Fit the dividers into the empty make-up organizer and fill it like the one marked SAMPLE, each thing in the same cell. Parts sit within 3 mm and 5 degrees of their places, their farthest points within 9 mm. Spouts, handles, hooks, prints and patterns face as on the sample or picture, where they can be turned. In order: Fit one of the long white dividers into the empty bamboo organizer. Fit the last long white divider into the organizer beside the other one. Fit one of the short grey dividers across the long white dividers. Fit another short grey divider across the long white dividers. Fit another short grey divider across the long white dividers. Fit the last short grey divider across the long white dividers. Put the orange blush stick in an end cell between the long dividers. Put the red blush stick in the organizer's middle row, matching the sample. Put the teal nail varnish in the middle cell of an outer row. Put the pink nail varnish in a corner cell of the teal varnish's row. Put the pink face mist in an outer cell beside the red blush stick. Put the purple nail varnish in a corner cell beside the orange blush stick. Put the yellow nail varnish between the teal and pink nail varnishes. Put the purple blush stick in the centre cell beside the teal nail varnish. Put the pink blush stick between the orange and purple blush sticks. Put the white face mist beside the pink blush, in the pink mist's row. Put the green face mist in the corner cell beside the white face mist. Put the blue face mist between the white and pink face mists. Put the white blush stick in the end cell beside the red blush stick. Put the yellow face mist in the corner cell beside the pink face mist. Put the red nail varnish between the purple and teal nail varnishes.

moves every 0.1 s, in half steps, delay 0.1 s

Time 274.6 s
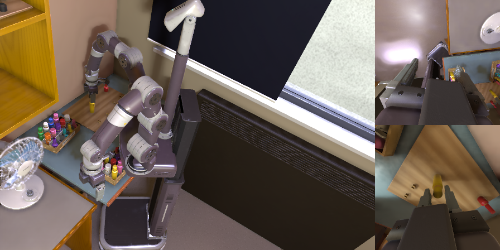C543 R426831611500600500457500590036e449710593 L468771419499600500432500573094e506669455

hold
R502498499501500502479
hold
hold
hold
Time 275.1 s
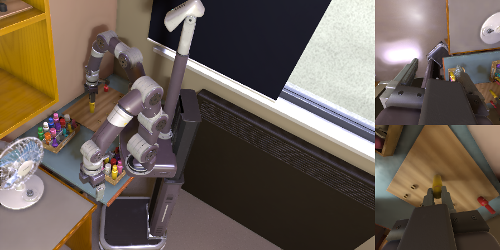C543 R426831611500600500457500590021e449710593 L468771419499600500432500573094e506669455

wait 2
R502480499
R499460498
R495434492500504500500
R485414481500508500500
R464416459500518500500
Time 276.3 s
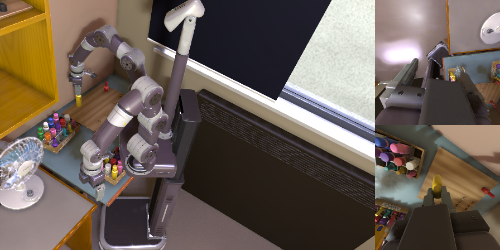C543 R408806592500600500485500599021e450695576 L468772419499600500432500573094e506669455

R422484417498538501500
R430504426498534501500
R451538448498524501500
R475564471499512503500
R491562489499506503500
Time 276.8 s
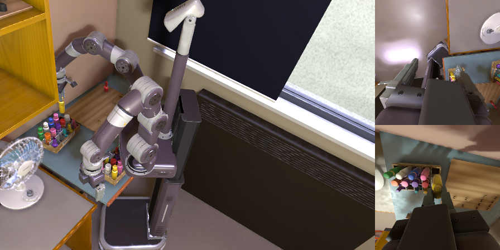C543 R391808574501600500513500599021e440700566 L468772419499600500432500573094e506669455

R501544497
R503522501
hold
R502500499
hold
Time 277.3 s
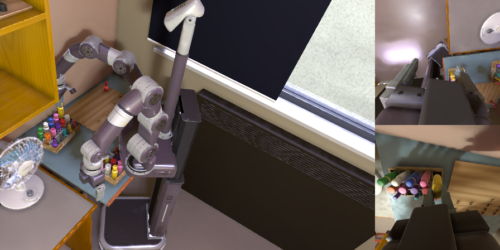C543 R390816574500600500515500599021e436707566 L468771419499600500432500573094e506669455

hold
hold
R503498501
hold
R503498501
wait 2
R502512499500498500500
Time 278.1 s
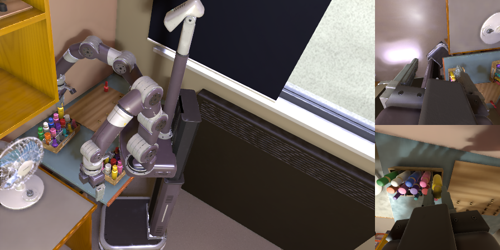C543 R390817574500600500515500599021e436707566 L468772419499600500432500573094e506669455

R503526498
R503542498
R503548501
R501542502
R503530501
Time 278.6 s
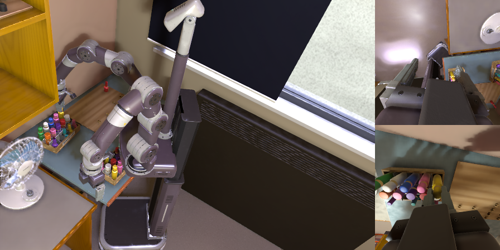C543 R390826574500600500514500599021e433713566 L468772419499600500432500573094e506669455

R502518499
R502508499500500500510
R502502499500500500508
hold
hold
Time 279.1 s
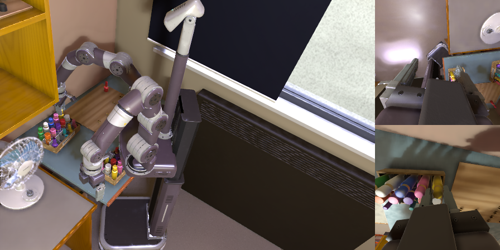C543 R390830574500600500514500599029e431717567 L468772419499600500432500573094e506669455

R503498501
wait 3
R502478499
R503452501500502500500
R508420509500508500500
R515404524500522500500
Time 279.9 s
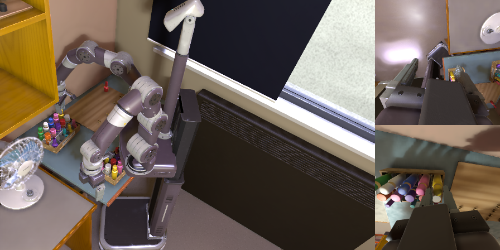C543 R390826574500600500514500599029e433713566 L468772419499600500432500573094e506669455

R532424558500552500500
R549462589499582498500
R557496606499596498500
R558516610500600500500
R558526610500600500500
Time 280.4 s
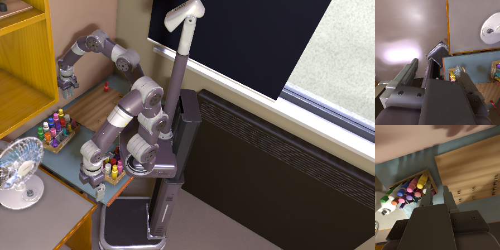C543 R399811590500600500562500578029e442702575 L468772419499600500432499573094e506669455

R558526607500600500500
R558526607502602499500
R560526609502602499500
R561526611503602501500
R560524609503600501503
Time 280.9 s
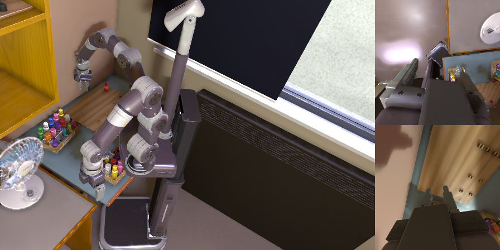C543 R413818619500600499600500498029e449707593 L468772419499600500432499573094e506669455

R557524608504600502500
R557526608508600505500
R557526608511598510500
R557524608513598513500
R551524600513590513500
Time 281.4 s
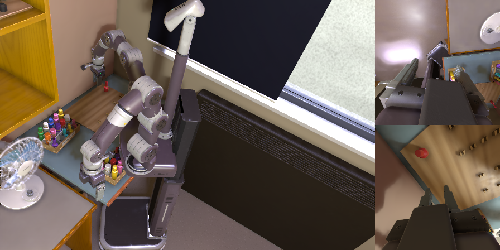C543 R427825648497600503560504420032e457716609 L468771419499600500432499573094e506669455

R545524585510578512500
R530526559505554508500
R519524533503530505500
R509514514501514502500
R504504502
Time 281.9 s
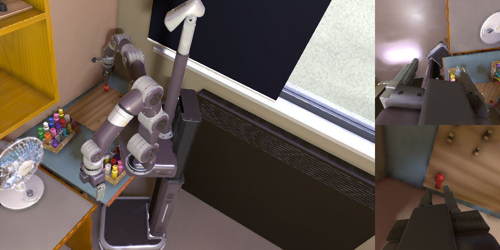C543 R436832667493599511505512401032e464725618 L468771419499600500432500573094e506669455

hold
hold
hold
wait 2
R501496497
hold
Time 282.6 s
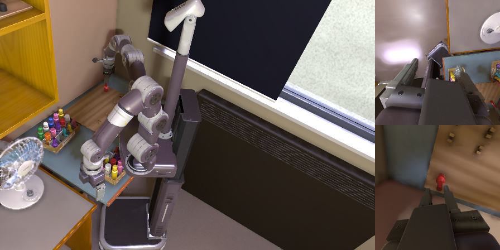C543 R437833668494599512503512401032e464726618 L468771419499600500432500573094e506669455

hold
hold
R500502496505508504500
R498508494510514508500
R500518496510512508500
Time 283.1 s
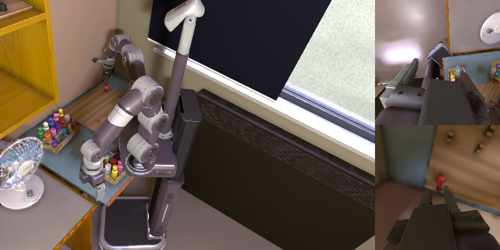C543 R437834667492599514499514401032e464726618 L468771419499600500432500573094e506669455

R499526498506508506500
R501528497
R501522497
R501512497
hold
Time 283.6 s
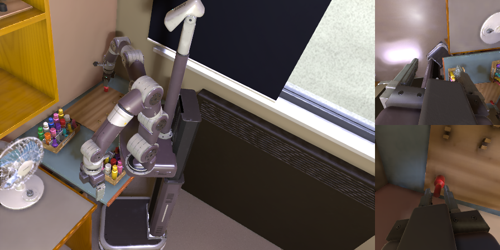C543 R436840667490598518494517402032e464729618 L468771419499600500432500573094e506669455

hold
R502496499500500500477
hold
hold
hold
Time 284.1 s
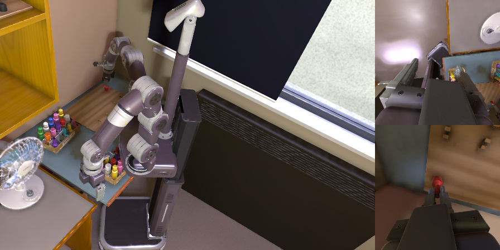C543 R436840667490598518494517402015e464730618 L468771419499600500432500573094e506669455

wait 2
R502480499
R500454496502498499500
R494424480501488497500
R489412457498472494500
R480424420493446485500
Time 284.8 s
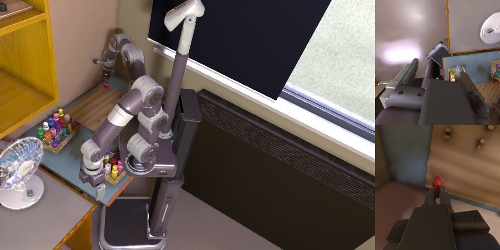C543 R436832666490598518497518402015e464722615 L468771419499600500432500573094e506669455

R471448386486424478500
R464468369481412477500
R463480367479408482500
R462484365485406488500
R462484365492406495500
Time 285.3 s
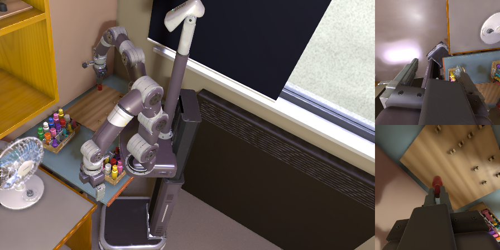C543 R429819641498600506553506416015e458707602 L468771419499600500432500573094e506669455

R460482366496406498500
R462484368497406499500
R460484366497406499500
R460484369497408499500
R459484368497406499500
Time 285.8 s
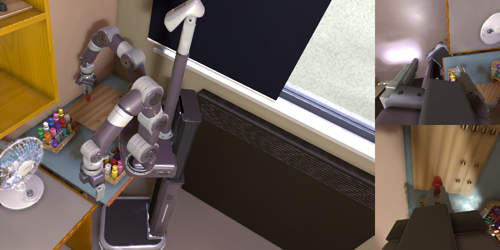C543 R418815604500600501600500493015e451699583 L468772419499600500432500573094e506669455

R462484368497406499500
R462482368497406499500
R462484368497406499500
R462484368496406493500
R462486368494406490500
